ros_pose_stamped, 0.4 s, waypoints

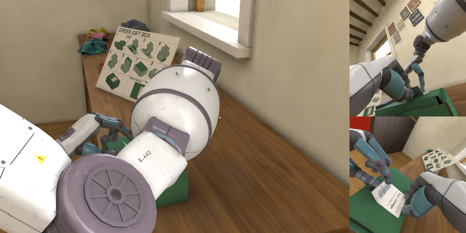R 688 -36 104, -1 1 -100, 10 100 1, 20, tips 22 38 153, 30 78 154, 6 78 154. L 583 -30 135, 89 -7 -45, -46 -14 -88, 9, tips 22 -36 154, 24 -76 155, 8 -54 93. Base. Camera 248 -772 535, 50 78 -38, 84 -54 -1
right_pose: {position: {x: 0.6882, y: -0.0359, z: 0.1043}, orientation: {x: -0.049, y: -0.999, z: -0.003, w: 0.003}}
right_gripper: {position: 0.0198}
right_thumb: {thumb_x: 0.0216, thumb_y: 0.0377, thumb_z: 0.1534}
right_index: {index_x: 0.0303, index_y: 0.0778, index_z: 0.1545}
right_middle: {middle_x: 0.0056, middle_y: 0.0780, middle_z: 0.1544}
left_pose: {position: {x: 0.5832, y: -0.0302, z: 0.1348}, orientation: {x: -0.632, y: 0.571, z: -0.415, w: 0.320}}
left_gripper: {position: 0.0089}
left_thumb: {thumb_x: 0.0215, thumb_y: -0.0357, thumb_z: 0.1543}
left_index: {index_x: 0.0241, index_y: -0.0757, index_z: 0.1548}
left_middle: {middle_x: 0.0085, middle_y: -0.0544, middle_z: 0.0929}
base: {forward: 0.0000, left: 0.0000, turn_left: 0.000}

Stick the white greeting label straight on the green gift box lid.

right_pose: {position: {x: 0.6871, y: -0.0375, z: 0.1161}, orientation: {x: -0.050, y: -0.999, z: -0.001, w: 0.001}}
right_gripper: {position: 0.0215}
right_thumb: {thumb_x: 0.0205, thumb_y: 0.0373, thumb_z: 0.1530}
right_index: {index_x: 0.0301, index_y: 0.0795, index_z: 0.1552}
right_middle: {middle_x: 0.0056, middle_y: 0.0782, middle_z: 0.1545}
left_pose: {position: {x: 0.5749, y: 0.0317, z: 0.1788}, orientation: {x: -0.605, y: 0.597, z: -0.400, w: 0.342}}
left_gripper: {position: 0.0000}
left_thumb: {thumb_x: 0.0226, thumb_y: -0.0491, thumb_z: 0.1502}
left_index: {index_x: 0.0242, index_y: -0.0762, index_z: 0.1547}
left_middle: {middle_x: 0.0085, middle_y: -0.0539, middle_z: 0.0929}
base: {forward: 0.0001, left: 0.0000, turn_left: 0.000}
